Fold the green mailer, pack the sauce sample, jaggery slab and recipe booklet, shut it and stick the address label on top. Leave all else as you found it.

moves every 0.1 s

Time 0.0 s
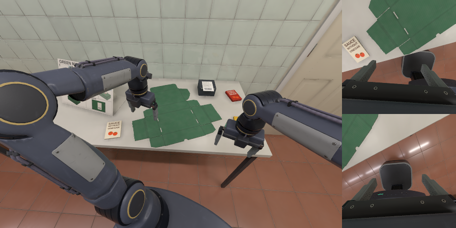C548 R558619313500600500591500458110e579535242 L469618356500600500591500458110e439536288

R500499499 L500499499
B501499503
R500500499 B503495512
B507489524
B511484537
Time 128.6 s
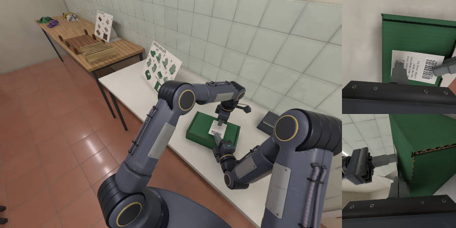C548 R558648350493515599491598484000e574562293 L568651367500600500453500412000e504568329

hold
R499499499500500500510
R499499499500500500509
hold
hold
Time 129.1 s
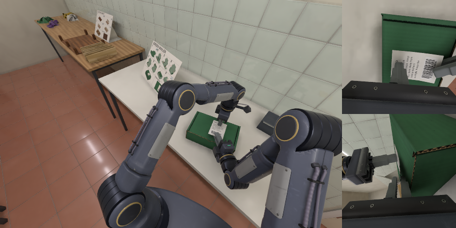C548 R558648350493515599491598484008e574562293 L568651368500600500453500412000e504568329

R499499497
R500497495
R501495484
R502493466e502495495
R506486458e506490489 L499501500
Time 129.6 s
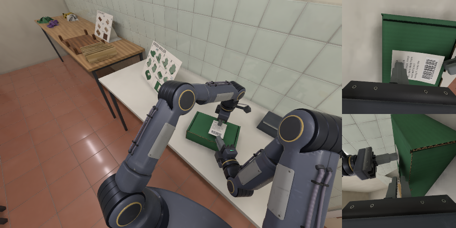C548 R559646341492516598491598484008e575560291 L568651368500600500453500412000e504568329

R512478458e512481477 L499496500
R513477467 L495492491
R507486483 L487490476
L485495472
L490503482
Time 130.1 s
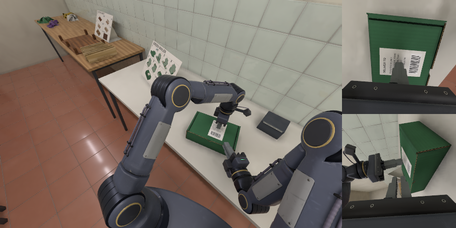C548 R563639330492515599491598484008e579554283 L564649360500600500453500412000e500561326

L496509494
L499509499
L499506499
hold
L499499499
L499494499
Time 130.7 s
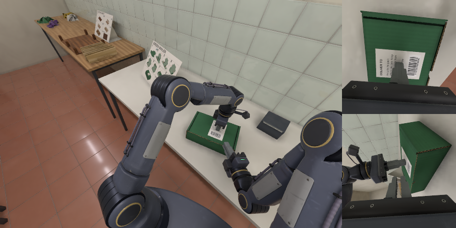C548 R563639331492515599491598484008e578554283 L563652359500600500453500411000e500561326

L495490491
L487490476
R499499498 L485497472
L491504483
L497509494
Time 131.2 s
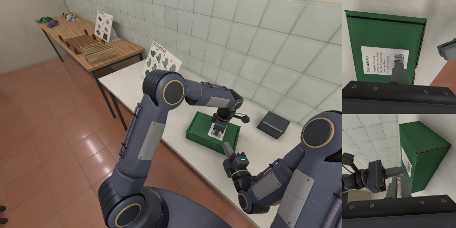C548 R563639330492515599491598484008e579554283 L559650351500600500453500411000e496555323

L499509499
L499506500
L499503499
hold
hold
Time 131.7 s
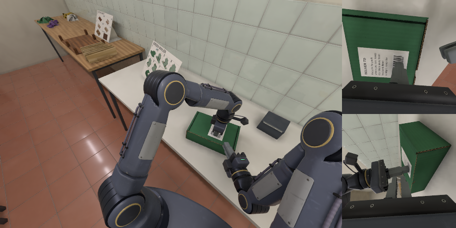C548 R563639330492515599491598484008e579554283 L559652351500600500453500411000e496556323

R508493495500500500540 L499496499500501500540
R517486490500500500540 L497487500500501500540
R522482487500500500540 L490472503500500500540
R521483488500500500540 L481462506500500500540
R520483489500500500539 L467466511500500500540
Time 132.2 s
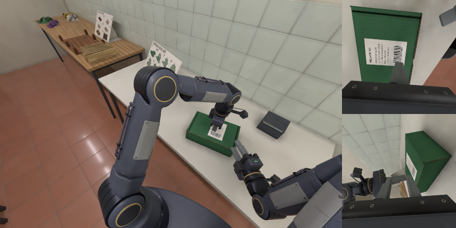C548 R571633326492515599491598484043e584547270 L553641353500600500453500412005e490552321

R519484489 L455475515500500500540
R512490493 L449482517500500500540
R505496497 L449482517500500500534
L449482518
L452483516
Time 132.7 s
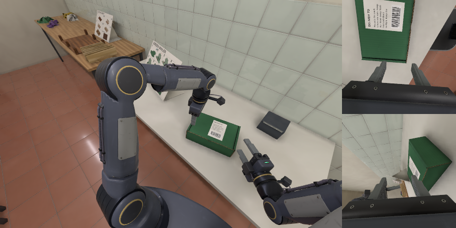C548 R576629323492516598491598484060e586543260 L528631362500600500453500412060e472544318

R499499499 L468489510
hold
hold
hold
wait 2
R499500499
